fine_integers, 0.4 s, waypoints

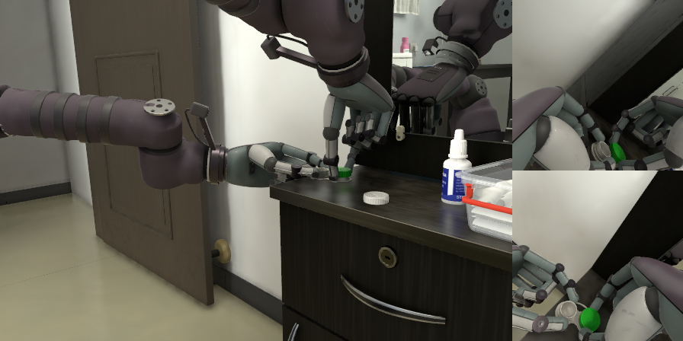R 719 -414 641, 3 13 -99, 99 -14 1, 12, tips 16 22 139, 16 61 140, 7 37 66, -9 36 58, -23 36 52. L 722 -373 635, -8 -99 -12, -100 8 0, 10, tips 15 -23 140, 14 -60 141, 7 -35 77, -9 -33 68, -22 -33 61. Camera 92 -680 789, 81 54 -21, 55 -84 -4
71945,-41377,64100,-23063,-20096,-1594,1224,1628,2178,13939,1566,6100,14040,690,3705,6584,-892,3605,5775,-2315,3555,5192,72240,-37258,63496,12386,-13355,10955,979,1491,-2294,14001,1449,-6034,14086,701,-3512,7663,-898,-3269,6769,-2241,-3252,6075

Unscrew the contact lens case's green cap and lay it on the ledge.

72006,-41346,64109,-18746,-23889,-1370,0,1632,3427,13681,1690,4823,13571,690,3718,6543,-891,3645,5770,-2337,3571,5177,72257,-37263,63499,12379,-13355,10955,651,1497,-2534,13963,1480,-5805,13965,696,-3529,7658,-896,-3264,6718,-2239,-3251,6084
